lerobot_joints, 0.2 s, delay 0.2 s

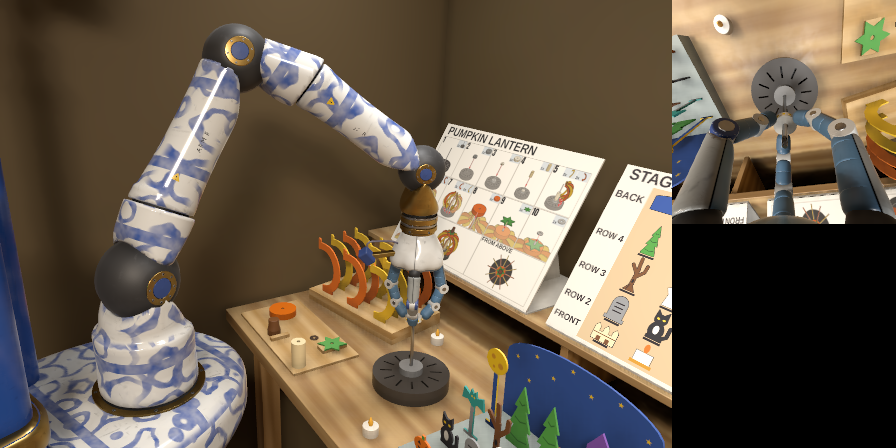R joints -2 28 -39 107 21 53 -75, 440 -213 144, 0 0 -100, 88 47 0, 24, tips 0 -18 146, 18 10 147, -18 10 147. Torso joints 516. Base. Camera -342 -685 616, 73 60 -33, 64 -77 1
{"j1.pos": -2.2, "j2.pos": 27.5, "j3.pos": -39.4, "j4.pos": 106.9, "j5.pos": 21.3, "j6.pos": 53.2, "j7.pos": -74.9, "grip.pos": 17, "thumb_x.pos": 0.0, "thumb_y.pos": -18.5, "thumb_z.pos": 146.5, "index_x.pos": 17.6, "index_y.pos": 10.3, "index_z.pos": 146.9, "middle_x.pos": -18.3, "middle_y.pos": 9.9, "middle_z.pos": 146.6, "t1.pos": 516.5, "forward.pos": 0.0, "left.pos": 0.0, "turn_left.pos": 0.0}

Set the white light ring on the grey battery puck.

{"j1.pos": -1.3, "j2.pos": 31.2, "j3.pos": -37.2, "j4.pos": 109.9, "j5.pos": 23.6, "j6.pos": 45.7, "j7.pos": -76.1, "grip.pos": 18, "thumb_x.pos": 0.0, "thumb_y.pos": -19.2, "thumb_z.pos": 146.7, "index_x.pos": 18.1, "index_y.pos": 10.9, "index_z.pos": 146.6, "middle_x.pos": -18.7, "middle_y.pos": 10.3, "middle_z.pos": 146.8, "t1.pos": 516.5, "forward.pos": 0.1, "left.pos": 0.2, "turn_left.pos": 0.0}
